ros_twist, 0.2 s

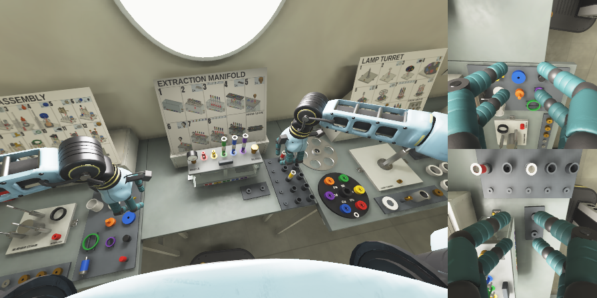R 433 -256 197, -1 1 -100, -100 -9 1, 25, tips 18 -20 131, 19 21 131, -19 21 131, -19 -20 131. L 317 243 220, 0 0 -100, -99 -12 0, 32, tips 19 24 131, 19 -24 131, -19 -24 131, -19 23 131. Base. Head -5 55. Camera 125 -7 717, 57 -5 -82, -9 -100 0

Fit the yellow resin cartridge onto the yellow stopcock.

right_twist: {linear: {x: -0.033, y: -0.108, z: -0.156}, angular: {x: 0.00, y: 0.00, z: 0.00}}
right_gripper: {position: 0.025}
right_thumb: {thumb_x: 0.000, thumb_y: 0.000, thumb_z: 0.000}
right_index: {index_x: 0.000, index_y: 0.000, index_z: 0.000}
right_middle: {middle_x: 0.000, middle_y: 0.000, middle_z: 0.000}
right_ring: {ring_x: 0.000, ring_y: 0.000, ring_z: 0.000}
left_twist: {linear: {x: 0.000, y: 0.000, z: 0.000}, angular: {x: 0.00, y: 0.00, z: 0.00}}
left_gripper: {position: 0.032}
left_thumb: {thumb_x: 0.000, thumb_y: 0.000, thumb_z: 0.000}
left_index: {index_x: 0.000, index_y: 0.000, index_z: 0.000}
left_middle: {middle_x: 0.000, middle_y: 0.000, middle_z: 0.000}
left_ring: {ring_x: 0.000, ring_y: 0.000, ring_z: 0.000}
cmd_vel: {linear: {x: 0.000, y: 0.000}, angular: {z: 0.00}}
head: {pan: 0.00, tilt: 0.00}
